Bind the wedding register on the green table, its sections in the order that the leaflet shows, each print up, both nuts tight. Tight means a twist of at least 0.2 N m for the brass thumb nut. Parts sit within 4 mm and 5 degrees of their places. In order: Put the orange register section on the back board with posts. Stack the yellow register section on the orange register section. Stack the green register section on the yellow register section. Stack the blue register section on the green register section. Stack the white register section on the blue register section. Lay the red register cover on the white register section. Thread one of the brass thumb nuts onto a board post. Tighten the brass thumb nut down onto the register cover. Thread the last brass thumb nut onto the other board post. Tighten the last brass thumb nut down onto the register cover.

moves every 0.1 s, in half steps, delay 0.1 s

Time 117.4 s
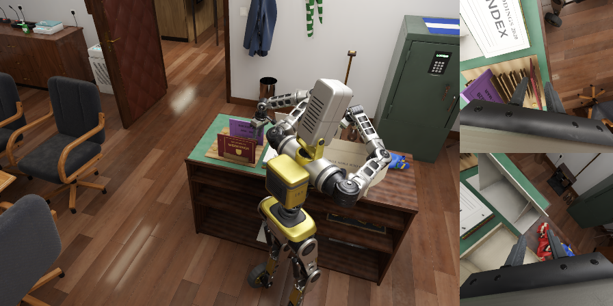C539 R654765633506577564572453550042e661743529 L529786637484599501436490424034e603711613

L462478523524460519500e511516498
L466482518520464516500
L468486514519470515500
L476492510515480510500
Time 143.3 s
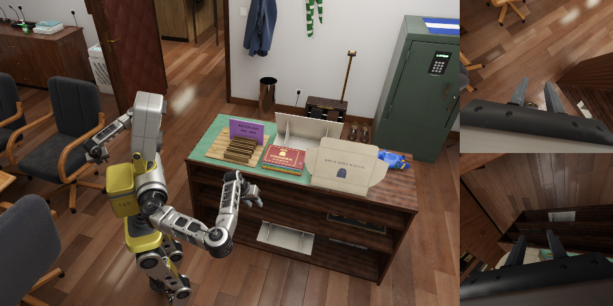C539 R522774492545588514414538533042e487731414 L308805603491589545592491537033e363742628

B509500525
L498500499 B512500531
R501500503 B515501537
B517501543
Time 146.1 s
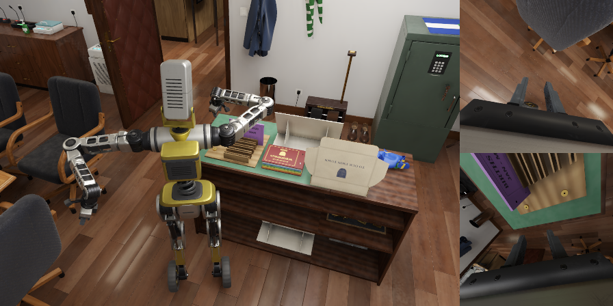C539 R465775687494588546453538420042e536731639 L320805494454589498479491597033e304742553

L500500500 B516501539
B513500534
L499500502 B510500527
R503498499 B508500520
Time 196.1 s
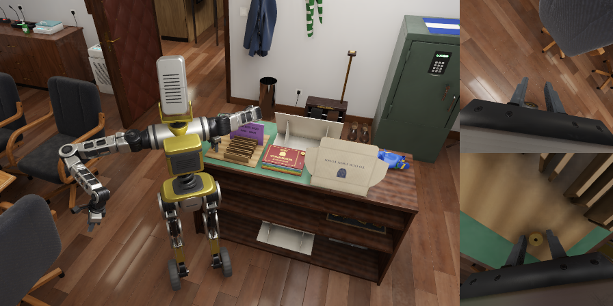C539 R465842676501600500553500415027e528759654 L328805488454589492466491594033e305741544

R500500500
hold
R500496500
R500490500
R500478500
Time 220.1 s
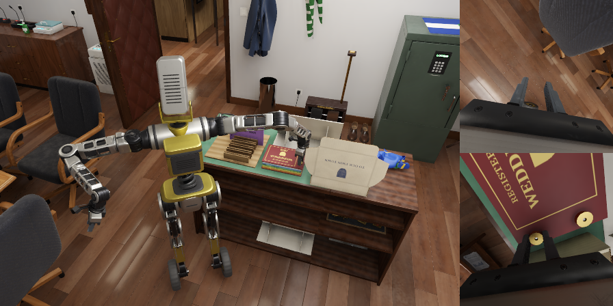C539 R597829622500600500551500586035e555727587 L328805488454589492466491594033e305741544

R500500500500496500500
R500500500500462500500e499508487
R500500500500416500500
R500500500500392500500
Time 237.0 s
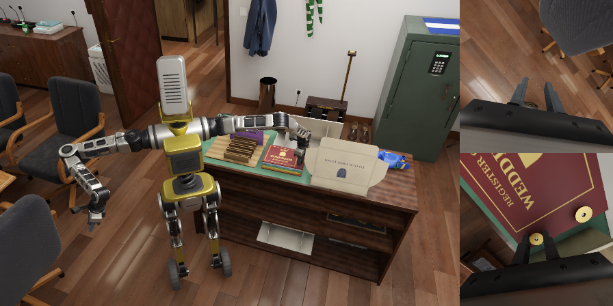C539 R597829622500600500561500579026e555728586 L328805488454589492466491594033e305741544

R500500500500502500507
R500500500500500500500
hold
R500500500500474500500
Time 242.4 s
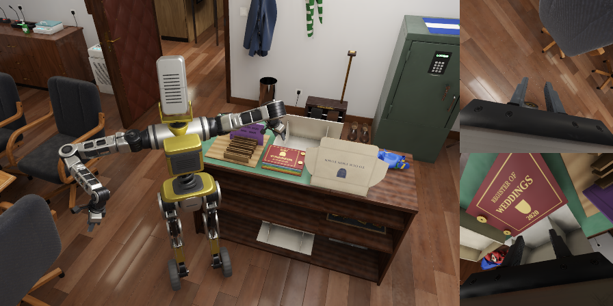C539 R569802654535591524434506575051e549709583 L328805488454589492466491594033e305741544

hold
hold
hold
hold
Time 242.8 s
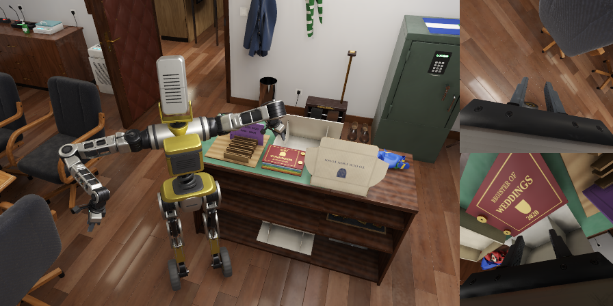C539 R569802654535591524434506575051e549709583 L328805488454589492466491594033e305741544

done
